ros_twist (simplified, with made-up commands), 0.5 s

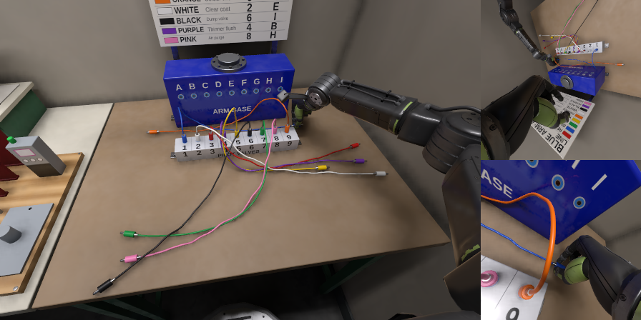R 669 -288 15, 0 -1 -100, 100 -6 0, 0, tips 15 37 124, 16 58 125, 6 44 66, -10 41 58, -21 40 53. L 632 164 481, 80 1 -60, 38 75 53, 14, tips 15 -26 124, 15 -67 125, 7 -44 74, -10 -40 66, -21 -40 59. Base. Head -8 49. Camera 102 -12 506, 65 -9 -75, -14 -99 0

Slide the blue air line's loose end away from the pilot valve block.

right_twist: {linear: {x: -0.024, y: -0.108, z: 0.018}, angular: {x: 0.00, y: 0.00, z: 0.36}}
right_gripper: {position: 0.000}
right_thumb: {thumb_x: 0.000, thumb_y: 0.000, thumb_z: 0.000}
right_index: {index_x: 0.000, index_y: 0.000, index_z: 0.000}
right_middle: {middle_x: 0.000, middle_y: 0.002, middle_z: -0.005}
right_ring: {ring_x: -0.002, ring_y: 0.003, ring_z: -0.004}
right_little: {little_x: -0.001, little_y: 0.002, little_z: -0.003}
left_twist: {linear: {x: 0.000, y: 0.000, z: 0.000}, angular: {x: 0.00, y: 0.00, z: 0.00}}
left_gripper: {position: 0.014}
left_thumb: {thumb_x: 0.000, thumb_y: 0.000, thumb_z: 0.000}
left_index: {index_x: 0.000, index_y: 0.000, index_z: 0.000}
left_middle: {middle_x: 0.000, middle_y: 0.000, middle_z: 0.000}
left_ring: {ring_x: 0.000, ring_y: 0.000, ring_z: 0.000}
left_little: {little_x: 0.000, little_y: 0.000, little_z: 0.000}
cmd_vel: {linear: {x: 0.000, y: 0.000}, angular: {z: 0.000}}
head: {pan: 0.00, tilt: 0.00}
